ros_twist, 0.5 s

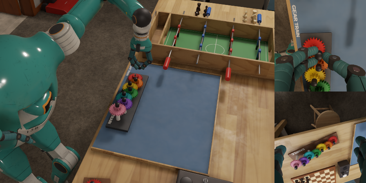R 333 -250 251, 16 23 -96, -17 96 20, 126, tips 0 -75 146, 12 74 147, -12 74 147. L 321 428 104, -2 0 -100, 98 20 -2, 7, tips 0 12 146, 12 -12 147, -12 -12 146. Base. Camera 855 -462 952, -38 61 -70, 85 53 0

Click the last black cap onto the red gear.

right_twist: {linear: {x: 0.000, y: 0.000, z: 0.000}, angular: {x: 0.00, y: 0.00, z: 0.00}}
right_gripper: {position: 0.126}
right_thumb: {thumb_x: 0.000, thumb_y: 0.000, thumb_z: 0.000}
right_index: {index_x: 0.000, index_y: 0.000, index_z: 0.000}
right_middle: {middle_x: 0.000, middle_y: 0.000, middle_z: 0.000}
left_twist: {linear: {x: -0.023, y: -0.023, z: -0.027}, angular: {x: -0.01, y: 0.00, z: 0.14}}
left_gripper: {position: 0.000}
left_thumb: {thumb_x: 0.000, thumb_y: 0.000, thumb_z: 0.000}
left_index: {index_x: 0.000, index_y: 0.000, index_z: 0.000}
left_middle: {middle_x: 0.000, middle_y: 0.000, middle_z: 0.000}
cmd_vel: {linear: {x: 0.000, y: 0.000}, angular: {z: 0.000}}
